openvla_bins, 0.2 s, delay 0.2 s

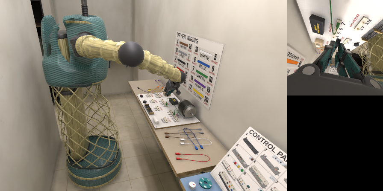R 184 -30 1395, -22 39 89, -95 10 -28, 11. Base. Camera 1589, 3 -89 -45

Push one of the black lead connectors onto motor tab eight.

132 153 125 132 129 129 22 128 128 128
